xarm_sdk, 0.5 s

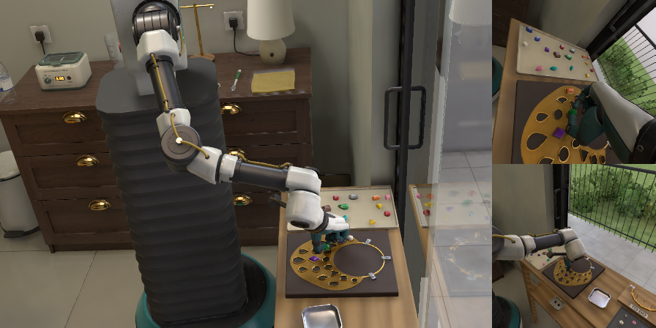R 365 -524 33, 0 0 -100, 73 68 0, 5, tips 18 32 107, 18 59 109, 7 45 65, -10 42 57, -22 41 52. Base. Camera 147 -1714 1086, 3 84 -54, 99 -10 -10
arm.set_servo_cartesian([365.1, -524.1, 33.4, 180.0, 0.2, 133.0])
arm.set_gripper_position(42)
arm.move_thumb(18.2, 32.2, 106.9)
arm.move_index(18.5, 59.2, 108.7)
arm.move_middle(6.6, 44.7, 64.7)
arm.move_ring(-9.7, 42.4, 57.2)
arm.move_little(-21.9, 41.5, 51.8)
base.move(0.0, 0.0, 0.0)

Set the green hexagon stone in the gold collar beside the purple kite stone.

arm.set_servo_cartesian([360.0, -553.2, 23.7, 180.0, 0.1, 135.5])
arm.set_gripper_position(0)
arm.move_thumb(18.0, 35.5, 104.4)
arm.move_index(19.3, 54.8, 106.0)
arm.move_middle(6.6, 44.9, 64.7)
arm.move_ring(-9.8, 42.6, 57.2)
arm.move_little(-21.5, 41.1, 52.0)
base.move(-0.1, -0.1, 0.0)
